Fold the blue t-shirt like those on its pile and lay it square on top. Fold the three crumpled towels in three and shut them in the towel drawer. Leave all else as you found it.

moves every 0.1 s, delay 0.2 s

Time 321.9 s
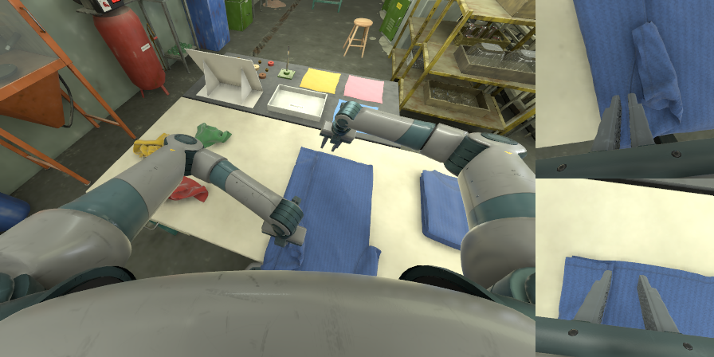C558 R571664392506595530594505465041e622582310 L510677284503600499594497465012e436599328 E500558

L504507497500500499508
L508501495
L511499494500500500518
L515499494
L516499493500500500525
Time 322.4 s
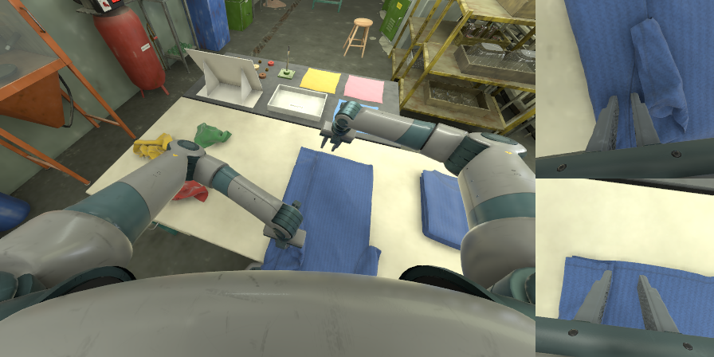C558 R571664392506595530594505465041e622582310 L512682283503600498594496465034e437602326 E500558

L517499493
L517498493500500499525
L516498494
L514499494501500500521
L511499494
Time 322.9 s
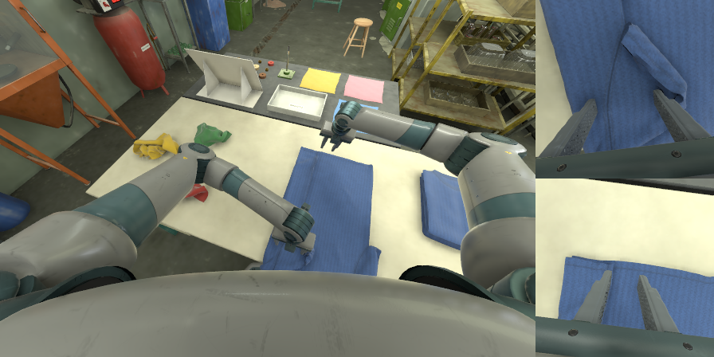C558 R571664392506595530594505465041e622582310 L519682281503600498594497465088e444604325 E500558

L508499495500500500513
L505499497
L502499499500500499503
hold
L499499499501500500500
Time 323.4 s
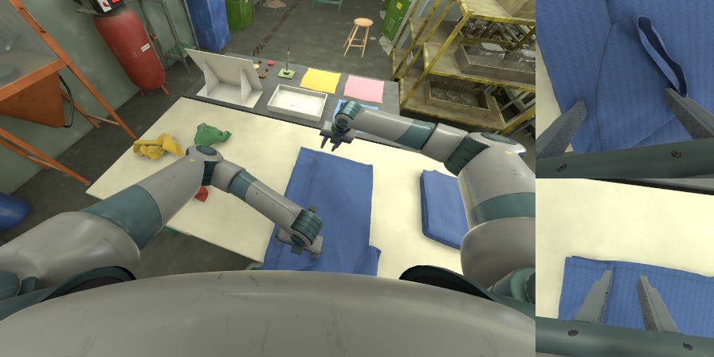C558 R570664392506595530594505465041e622582310 L523682279503600499594497465126e449605323 E500558

L501497498502500504500
L504495497503500508500e529492500
L513494494503500510500
L521494491503500509500
L527494489502500506500
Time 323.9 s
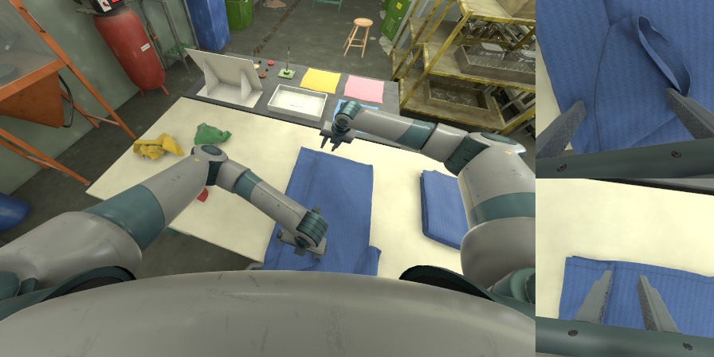C558 R571664392506595530594505465041e622582310 L524681279498600501594502465126e453604323 E500558

L527493489502500503489
L518484492500500500500
L506472497499500497465
L491461505498500493500
L481455511497500491465
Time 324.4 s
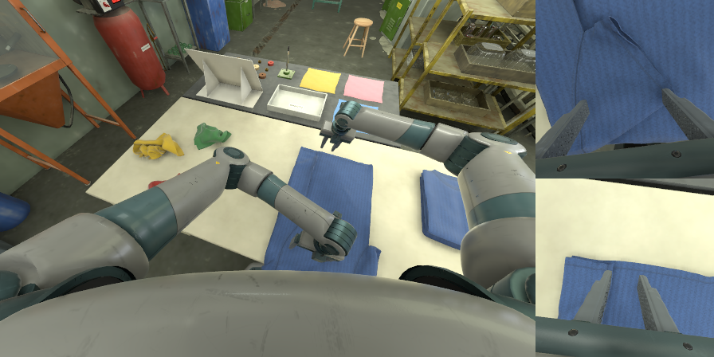C558 R570664392506595530594505465041e622582310 L534677276491600503593510466100e469603320 E500558

L479460514498500493500e464478522
L482469512
L490481507
hold
hold
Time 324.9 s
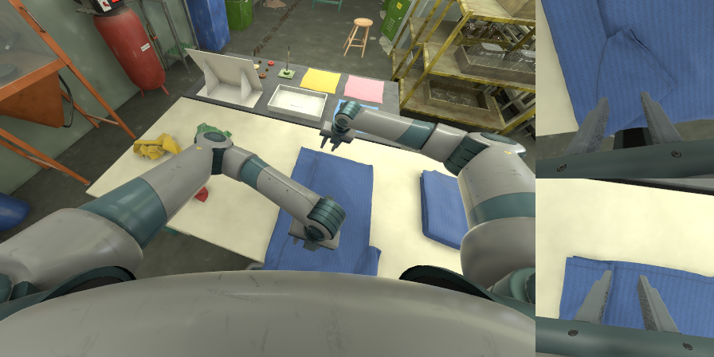C558 R571664392506595530594505465041e622582310 L528662280500600500594500465050e459596327 E500558

hold
hold
hold
hold
B499497500
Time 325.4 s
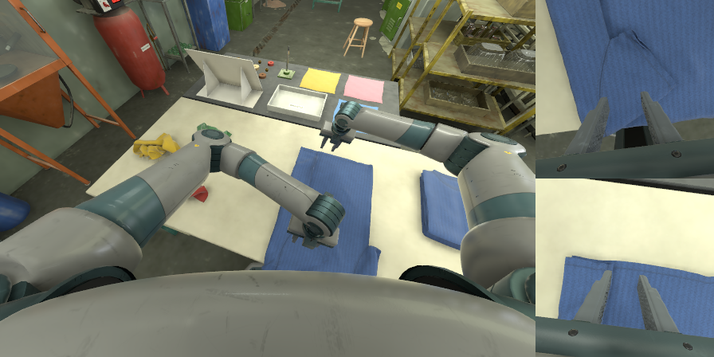C558 R570664392506595530594505465041e622582310 L527660281500600500594500465050e458594328 E500558

B496489500
B492477501
R502499497501500500500 B488465501
B484455501
L503500498 B481447501
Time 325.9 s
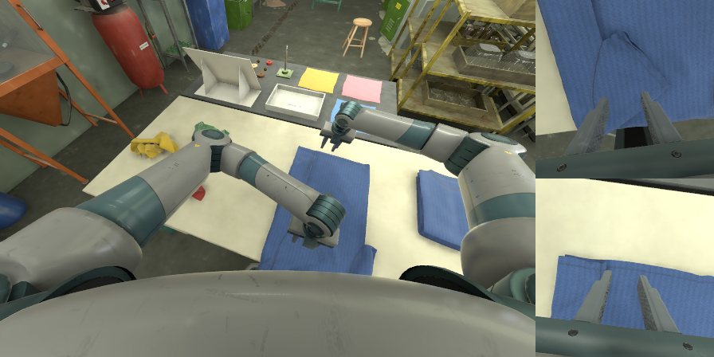C558 R571664392506595530594505465041e622582310 L528660280500600500594500465050e458594328 E500558

R501499499 B479443502
B479442502
B480443501
L497499500 B482447501
B484454501
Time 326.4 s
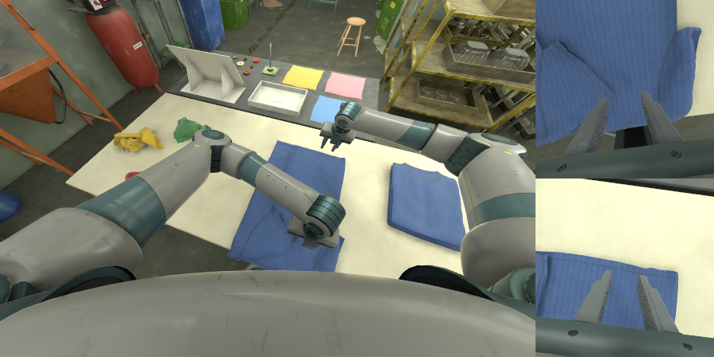C558 R570664392506595531594505465041e619582311 L527660281500600500594501465050e454594329 E500558

B486463501
B490473501
B495486500
hold
hold
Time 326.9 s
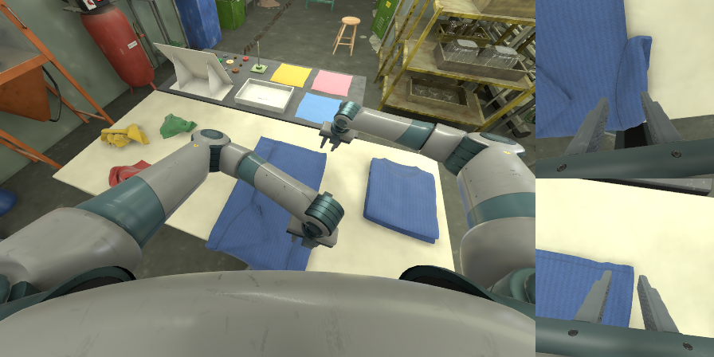C558 R569664393506595531594506465041e619582311 L526660281499600500594501465050e455594329 E500558

hold
hold
hold
hold
hold
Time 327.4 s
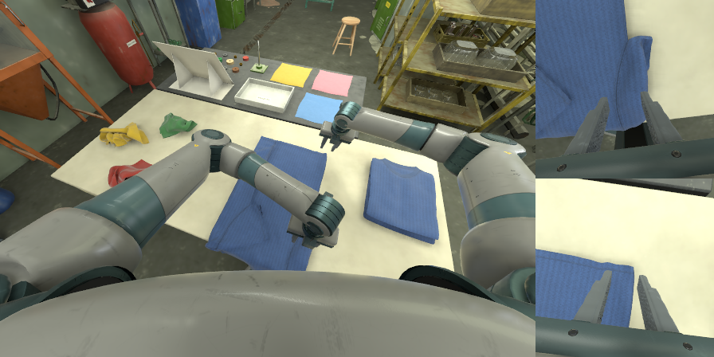C558 R571664392506595530594505465041e622582310 L528660280500600500594500465050e458594328 E500558

hold
hold
hold
hold
hold
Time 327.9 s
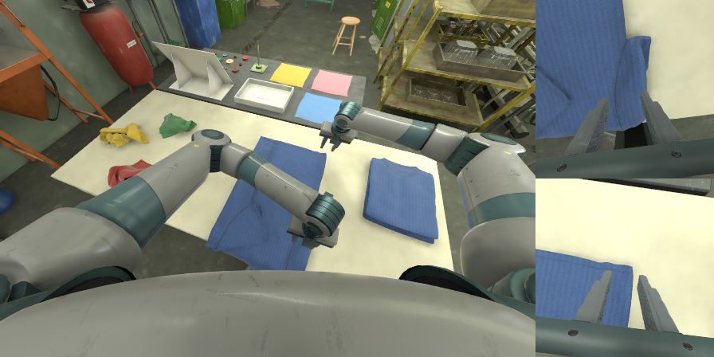C558 R570664392506595531594505465041e622582310 L527660281500600500594500465050e458594328 E500558

R502504498 L503505489501500502500
R504510498 L506510478502500505500
R506514497501501501500 L509514470503501506500
R508515497501501501503 L510514468503501507497
R508515497 L510515467503501507500
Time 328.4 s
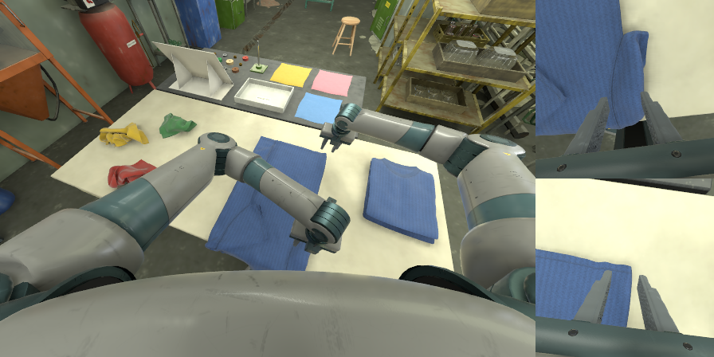C558 R571667392506595531594505465041e622582309 L529663276496600501594504465050e462596326 E500558

R507514498 L509514469502501507500
R504510498 L506510478
L503504488501500502500
hold
hold
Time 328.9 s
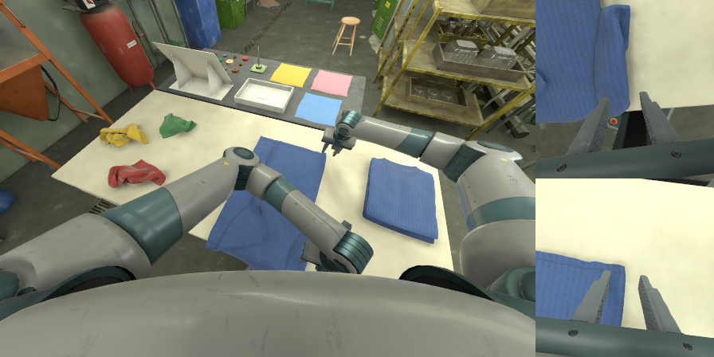C558 R574673392505595531593506465044e623586308 L532668265487599505592514464047e477601318 E500558

hold
R499498499500500501500
hold
hold
hold
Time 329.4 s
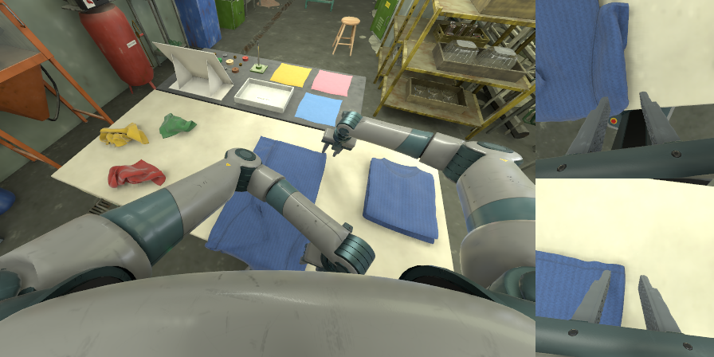C558 R574673392505595531593507465044e623586307 L533668264487599505593514465047e478601317 E500558

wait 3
R498498499
hold
hold
R498502499 L498505499
R498507499 L497511498
R498512499 L497519497
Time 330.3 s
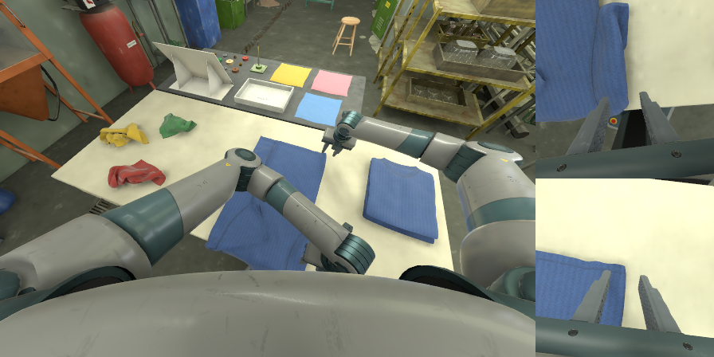C558 R574673392504595531593507465044e623586307 L533668264487599505593514465047e478601317 E500558

R498515499 L497523497
R498517499 L497526497
R499518499 L498526498e496509496
R499515499 L498523499
R499511500 L499517499
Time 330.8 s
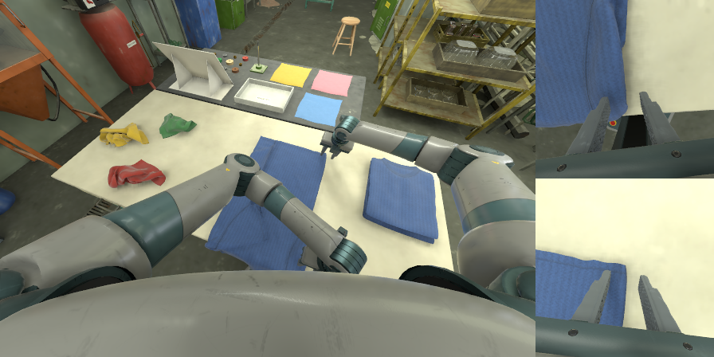C558 R574679392504595531593507465044e621588307 L532677264487599505592514465047e476605315 E500558

R497505500 L497510500
R496502500501500500495 L496504500500500500495
R494500500501500501500 L494501501500500501500
R494500501501500501492 L493500501501500501492
R492500501e496499504 L491500502501500502500
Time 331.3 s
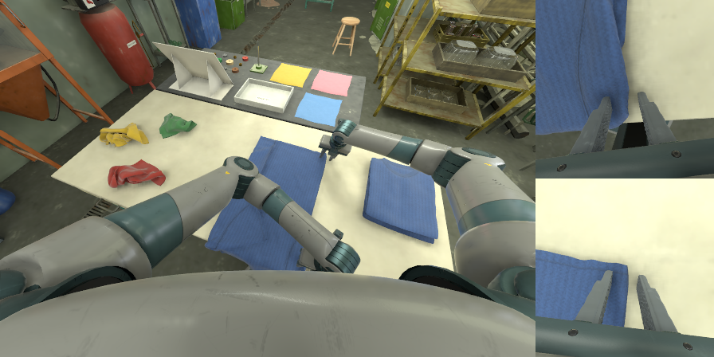C558 R573682392505595531593507465039e620591308 L531683264487599505593514465042e475607314 E500558

R493499502500500501492 L492499502501500502491
R492499502500500502500 L492499502
R493499501501500502492 L493499501500500501492
R493499501 L493499501500500501500
R494499501501500501500 L494498501
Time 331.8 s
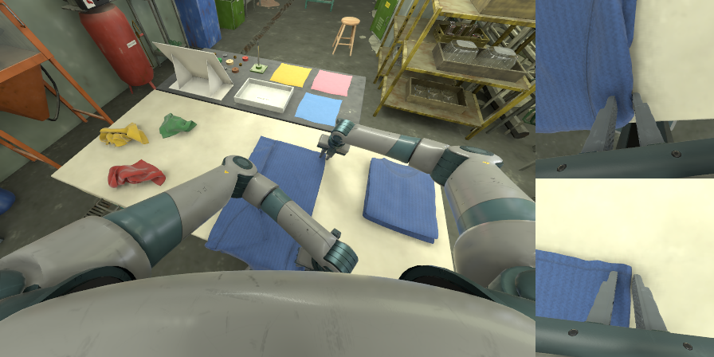C558 R571682393503595532593509464016e619591309 L529683265485599506592516465017e474607315 E500558

hold
L497499500
hold
R498499499500500500492 L499500499501500500491
hold
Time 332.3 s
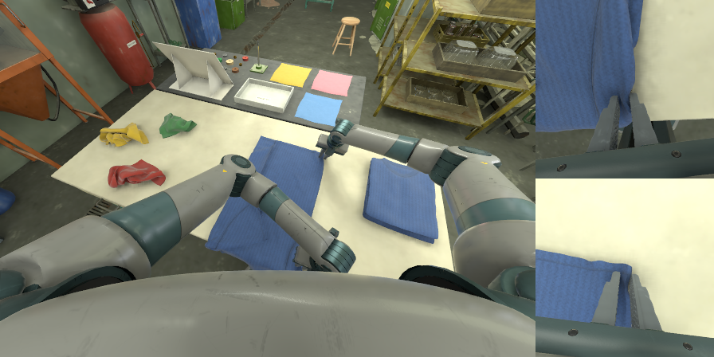C558 R569682393502595532593510465016e618591309 L527682266484599506592517465017e473607315 E500558

R499499499500500500497 L499499499
L499499499500500500497
R500499499500500500505
L499500499500500500503
R500499499500500500495 L499500500500500500495
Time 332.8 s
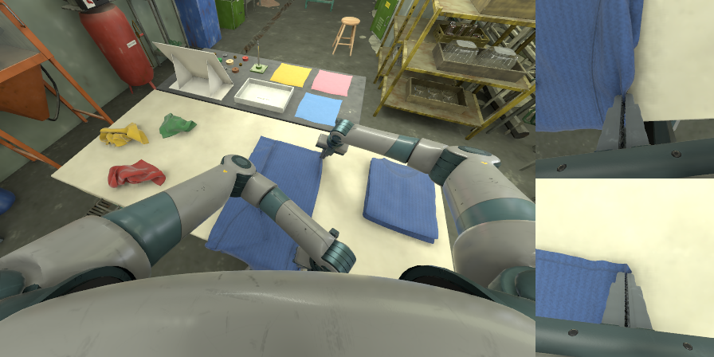C558 R569682393502595532593510465002e618591309 L527682266484599507592517465004e473607315 E500558

hold
hold
hold
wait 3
R497493500500500499500 L497493500500500499500
R495486501 L495486500
